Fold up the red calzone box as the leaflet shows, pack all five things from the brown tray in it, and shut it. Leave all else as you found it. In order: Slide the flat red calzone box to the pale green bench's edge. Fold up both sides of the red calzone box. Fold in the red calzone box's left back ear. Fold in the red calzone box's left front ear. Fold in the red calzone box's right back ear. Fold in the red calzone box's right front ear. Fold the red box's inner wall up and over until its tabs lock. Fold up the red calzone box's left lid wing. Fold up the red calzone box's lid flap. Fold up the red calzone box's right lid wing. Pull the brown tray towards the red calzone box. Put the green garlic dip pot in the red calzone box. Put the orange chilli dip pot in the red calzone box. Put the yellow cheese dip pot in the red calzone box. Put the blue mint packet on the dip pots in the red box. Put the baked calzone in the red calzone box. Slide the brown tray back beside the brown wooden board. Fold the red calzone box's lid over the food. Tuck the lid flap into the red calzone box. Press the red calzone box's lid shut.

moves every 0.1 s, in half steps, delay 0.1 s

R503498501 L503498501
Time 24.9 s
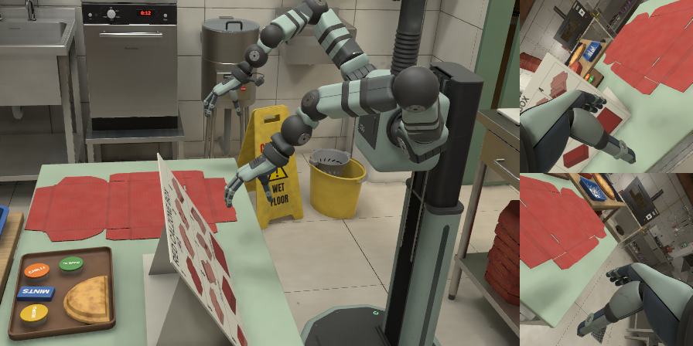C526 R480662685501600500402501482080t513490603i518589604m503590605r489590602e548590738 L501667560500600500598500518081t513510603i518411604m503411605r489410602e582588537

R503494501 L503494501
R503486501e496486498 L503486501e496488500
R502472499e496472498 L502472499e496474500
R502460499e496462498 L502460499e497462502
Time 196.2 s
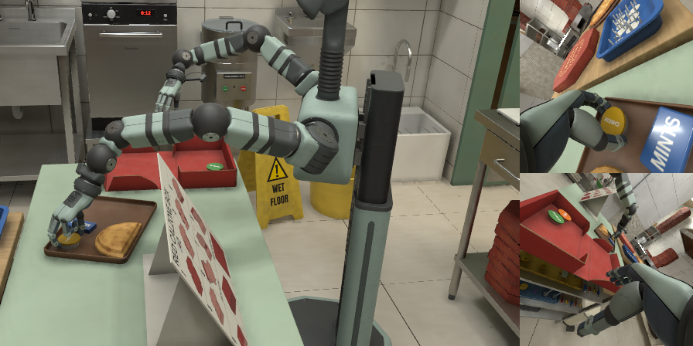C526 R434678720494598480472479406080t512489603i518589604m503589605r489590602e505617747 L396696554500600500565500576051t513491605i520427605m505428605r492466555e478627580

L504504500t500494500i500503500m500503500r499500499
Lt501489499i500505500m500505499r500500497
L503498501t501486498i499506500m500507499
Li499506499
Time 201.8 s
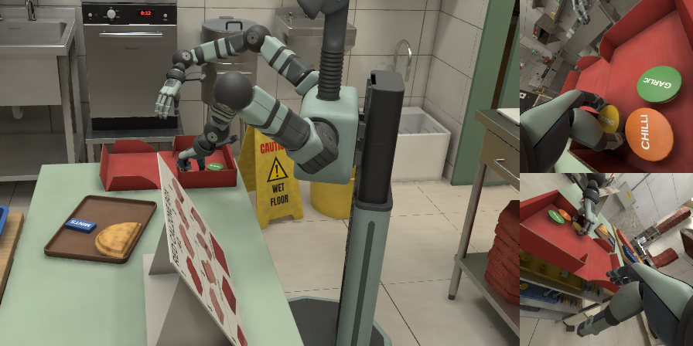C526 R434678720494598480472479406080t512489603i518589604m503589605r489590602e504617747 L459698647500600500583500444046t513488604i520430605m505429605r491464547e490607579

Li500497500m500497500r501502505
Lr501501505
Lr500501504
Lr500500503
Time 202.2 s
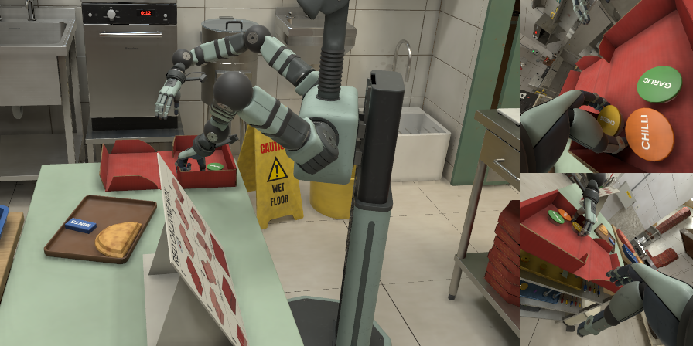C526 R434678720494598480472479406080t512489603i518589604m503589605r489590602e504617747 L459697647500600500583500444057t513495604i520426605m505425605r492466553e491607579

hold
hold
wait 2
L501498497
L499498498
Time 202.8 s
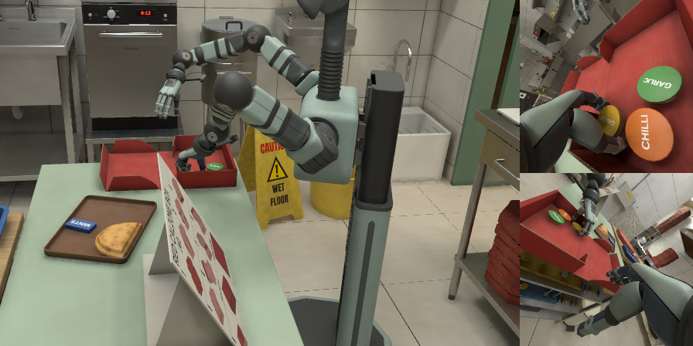C526 R434678720494598480472479406080t512489603i518589604m503589605r489590602e504617747 L459697647500600500583500444057t513495604i520426605m505425605r492466555e491607578

hold
L502500499
hold
L502496499
L502482499
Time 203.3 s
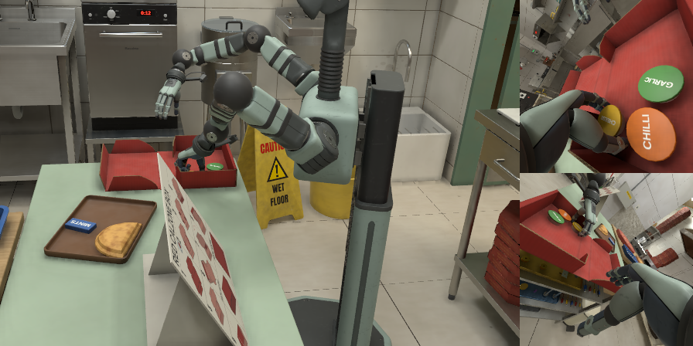C526 R434678720494598480472479406080t512489603i518589604m503589605r489590602e504617747 L458697647500600500583500444057t513495604i520426605m505425605r492466555e491607578

L502460499
L503430498
L502408496500498500500m500501500
L491414484500488500500
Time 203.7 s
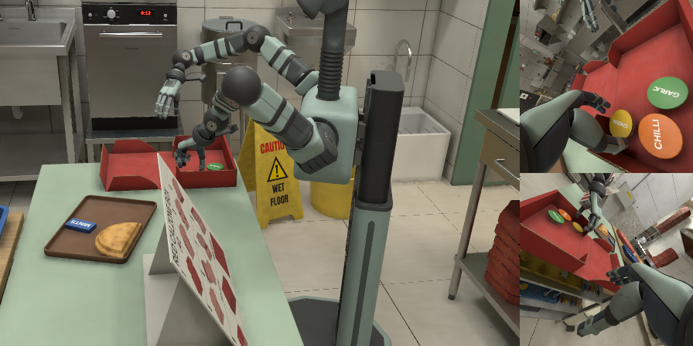C526 R434678720494598480472479406080t512489603i518589604m503589605r489590602e504617747 L458684647500600500583500444057t513495604i520426605m505426605r492466555e498601575

L477438469500478500500
L463466457500470500500e513496490
L457488451500466500500i500501500e500502496
L458498448500464500500e496502500
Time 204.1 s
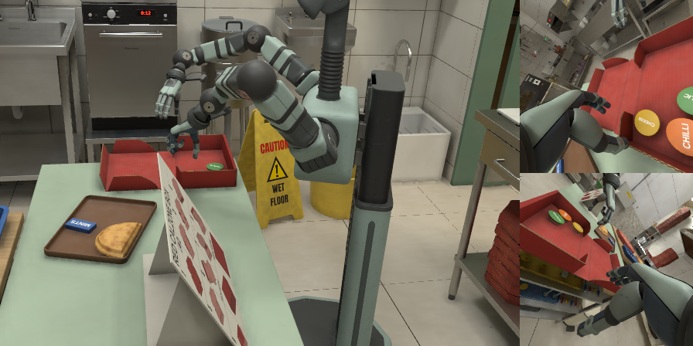C526 R434678720494598480472479406080t512489603i518589604m503589605r489590602e504617747 L452675640500600501591500459057t513495604i520426605m505426605r492466555e503599573

L461498449498464501500t500499500e496502505
L462500451498464501500
L460500452500464500500
L458500448501462502500m500501500
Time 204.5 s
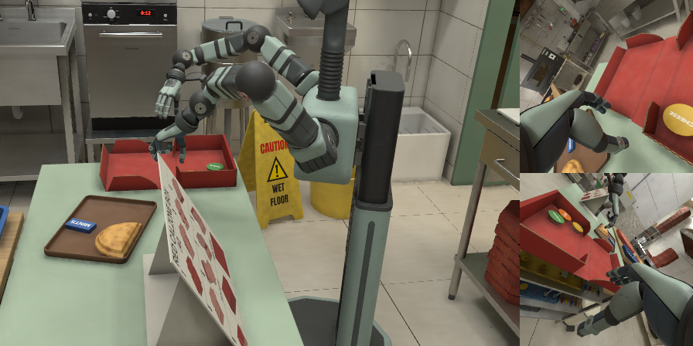C526 R434678720494598480472479406080t512489603i518589604m503589605r489590602e504617747 L443676629500600500599500484056t513495604i520427605m505426605r492466555e503599573

L458498448501462502500i500501500
L459498450498464501500
L460498452498464501500
L462500451500464500500
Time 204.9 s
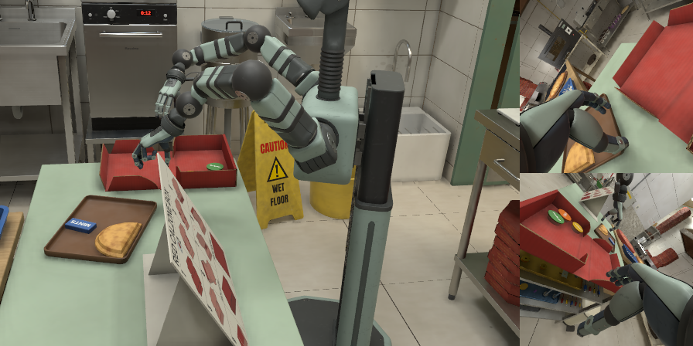C526 R434678720494598480472479406080t512489603i518589604m503589605r489590602e504617747 L434676618500600500599500512055t513494604i520427605m505427605r492466555e501599575

L461500449501464502500t500499500
L459500450501464502500m500501500
L459500450500464500500i500501500
L460498452500464500500
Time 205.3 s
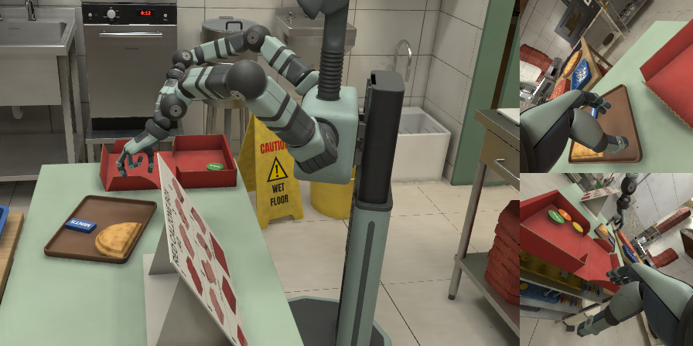C526 R434678720494598480472479406080t512489603i518589604m503589605r489590602e504617747 L425676608500600501593500538054t513494604i520427605m505427605r492466555e498600578

L459498450498464501500
L460498452498464501500
L461500449498464501500t500499500
L459500450501464502500m500501500
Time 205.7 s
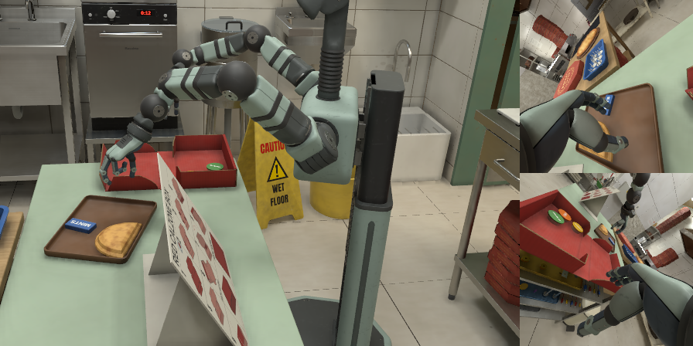C526 R434678720494598480472479406080t512489603i518589604m503589605r489590602e504617747 L415676596500600500577500564053t513494604i520428605m505428605r492466555e491603585

L459500450501464502500i500501500
L459500450500464500500
L461500449500464500500
L461500449500464500500e457548560
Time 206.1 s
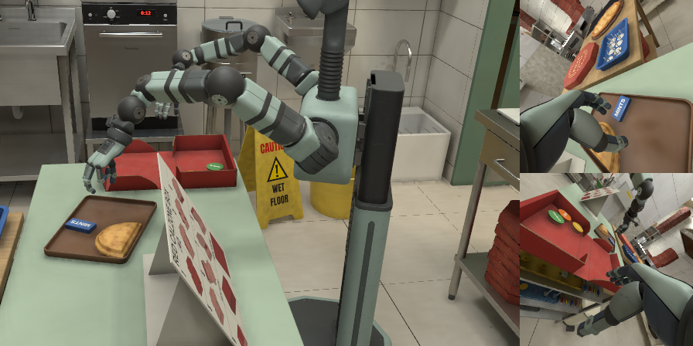C526 R434678720494598480472479406080t512489603i518589604m503589605r489590602e505617747 L407677586500600500560499580052t513493604i520429605m505429605r492466555e485608591

L461500449500464500500e454562571
L467498459498470501500e457572565
L475498469499476503500e460578551
L483498475499482503500t500499500m500501500e470574536
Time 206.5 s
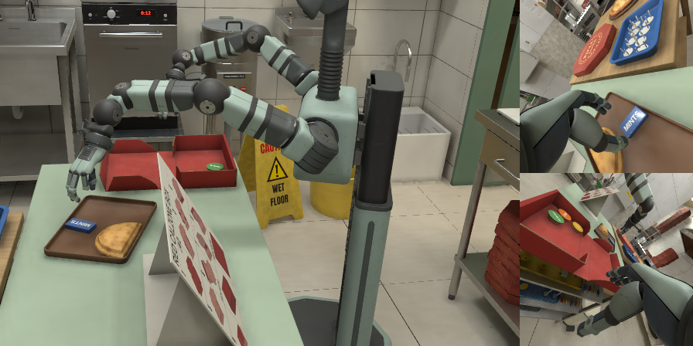C526 R434678720494598480472479406080t512489603i518589604m503589605r489590602e505616747 L398677576501600500537499593052t513493604i520429605m505429605r492466555e475623605

L489498481499488503500e476568526
L495498491
L502498499500498500500
hold
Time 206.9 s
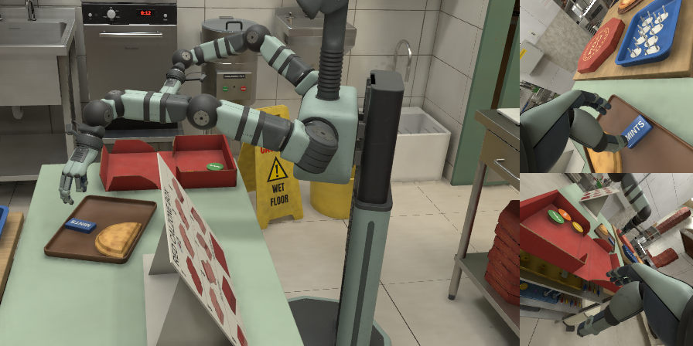C526 R434678720494598480472479406080t512489603i518589604m503589605r489590602e505616747 L396677574500600500533500595051t513492604i520429605m505429605r492466555e472631608

hold
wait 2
L508500498
L510500497
L508500498
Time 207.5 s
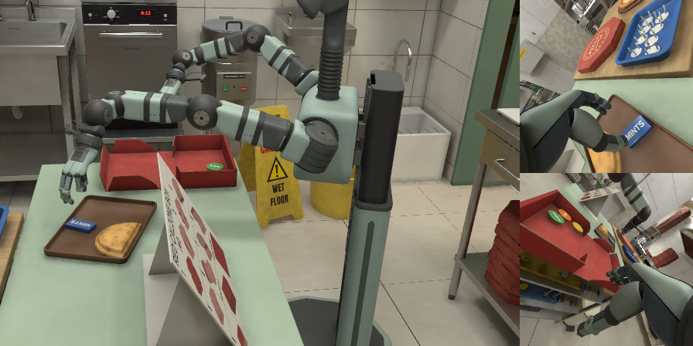C526 R434678720494598480472479406080t512489603i518589604m503589605r489590602e505616747 L396677574500600500532500595051t513492604i520429605m505429605r492466555e472631608

hold
hold
L508540498500502500500e502492487
L510576497500504500500
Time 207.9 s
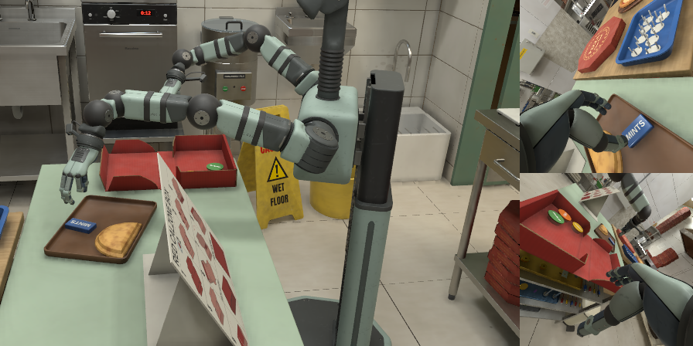C526 R434678720494598480472479406080t512489603i518589604m503589605r489590602e505616747 L397680573500600500532500595051t513492604i520429605m505429605r492466555e472630607

L507578500
L504562500t500498500i500502500m500501500
L504546500t500496500m500502500
L504534500t500498500i500501500m500501500
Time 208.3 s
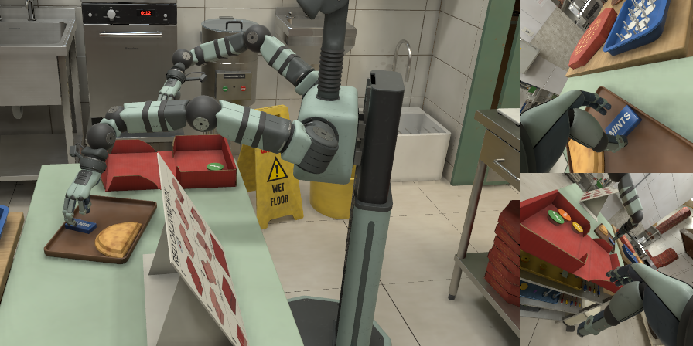C526 R434678720494598480472479406080t512489603i518589604m503589605r489590602e505616747 L397693573500600500534500594049t513492604i520430605m505430605r492466555e472631604

L504524500
L504518500t500495500i500503500m500503500
Lt499499500i500501500m500502500
Lt500497500i500502500
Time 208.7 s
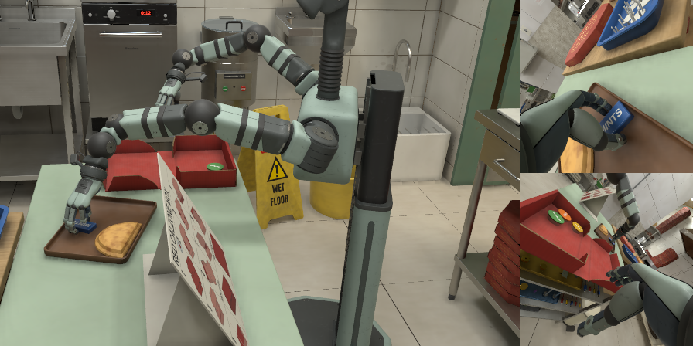C526 R434678720494598480472479406080t512489603i518589604m503589605r489590602e505616747 L397698573500600500534500594044t513488604i520432605m505432605r492466555e471633603

Lt500501500
Lt500497500i500504500m500503500
Lt500496500i500505500m500505500
Li500505500
Lt500496500i500505500m500505500
Lt500499500i500501500m500501500
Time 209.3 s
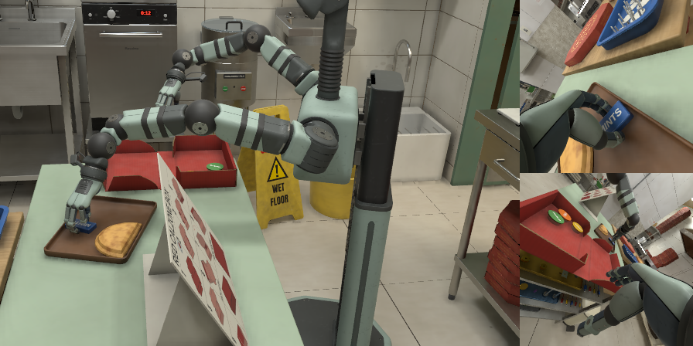C526 R434678720494598480472479406080t512489603i518589604m503589605r489590602e505616747 L397698573500600500534500594036t513485604i520437605m505436605r492466555e471633603

Lt500494499i499503499m500502499r500500499
Lt501489498i499504499m500504499r500500497
Lt501487497i499506499m500505498
L506496499i500507499m500506498
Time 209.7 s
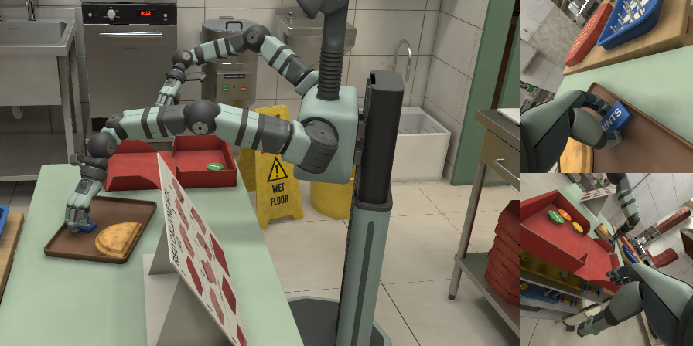C526 R434678720494598480472479406080t512489603i518589604m503589605r489590602e505616747 L397698573500600500534500594032t513483604i520438605m505438605r492466553e471633603

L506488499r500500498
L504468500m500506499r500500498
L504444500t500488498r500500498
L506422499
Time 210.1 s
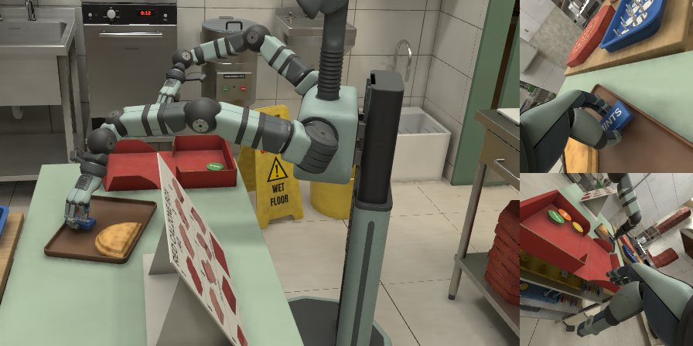C526 R434678720494598480472479406080t512489603i518589604m503589605r489590602e505616747 L397694573500600500534500594031t513482604i520438605m505438605r492466551e472632603

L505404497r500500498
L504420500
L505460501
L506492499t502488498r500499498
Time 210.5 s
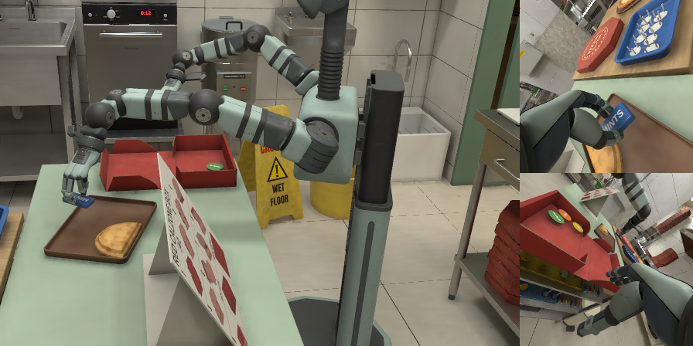C526 R434678720494598480472479406080t512489603i518589604m503589605r489590602e505616747 L397677573500600500534500594024t513478604i520441605m505441605r492466549e473628607

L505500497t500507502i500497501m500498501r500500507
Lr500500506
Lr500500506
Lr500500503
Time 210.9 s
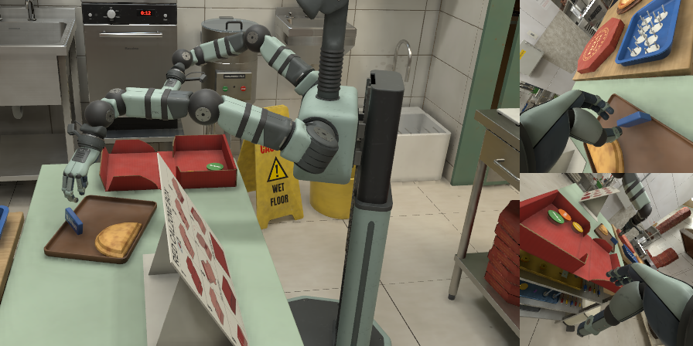C526 R434678720494598480472479406080t512489603i518589604m503589605r489590602e504616747 L397677573500600500534500594025t513479605i520441605m505441605r492466554e473628607

Lt500500499i500501500
Lt500503500i500497500m500497500r500500501
Lt500506500i500494500m500493500
Lt500510500i500490500m500490500
Lt500509500i500491500m500491500
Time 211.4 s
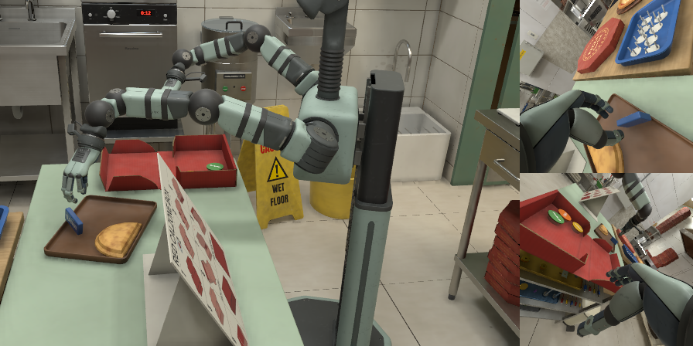C526 R434678720494598480472479406080t512489603i518589604m503589605r489590602e505616747 L397677573500600500534500594035t513484605i520437605m505437605r492466556e473628607

hold
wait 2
Lt500501500
hold
L504504500498510497500t500502500i500499500m500499500
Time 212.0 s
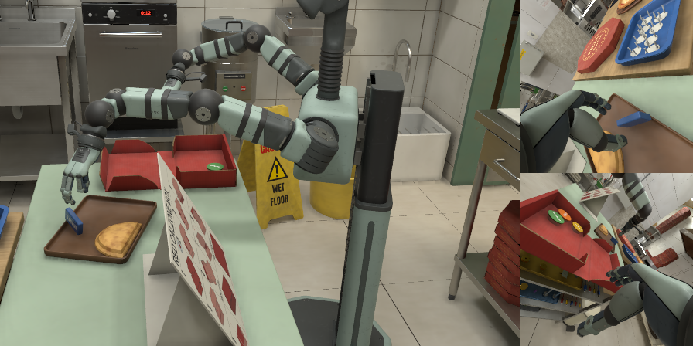C526 R434678720494598480472479406080t512489603i518589604m503589605r489590602e505616747 L397677573500600500534500594050t513492605i520429605m505429605r492466556e473628607

L503512501494520494500t500501500
L501516502493526492500t500502500i500498500m500498500
L501514502494528490500t500501500i500499500m500499500
L502516503493528488500t500503500i500497500m500497500
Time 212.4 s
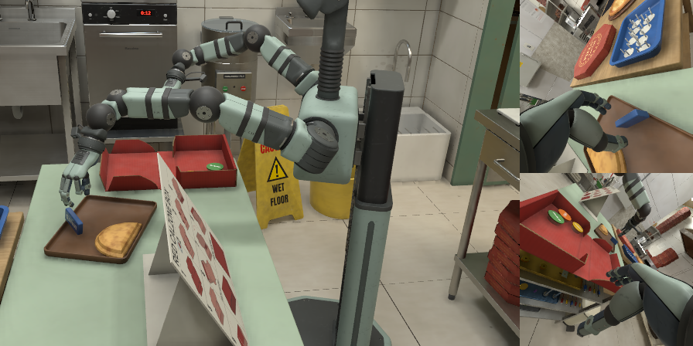C526 R434678720494598480472479406080t512489603i518589604m503589605r489590602e505616747 L397679573504600496545501589052t512493605i520429605m505428605r492466556e474625605

L502516503492528491500t500501500i500499500m500499500
L501516502492528491500t500503500i500497500m500497500
L503514501494528490500t500501500i500499500m500499500
L501522502494526490500t500503500i500497500m500497500
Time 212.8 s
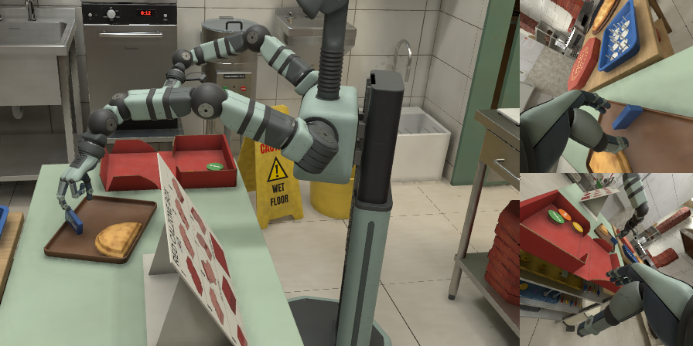C526 R434678720494598480472479406080t512489603i518589604m503589605r489590602e504616747 L396682574511599489563502578056t512495605i520427605m505426605r492466556e475622603

L502534503495522491500
L503538501497514495500
L503532501499506498500
L507518505
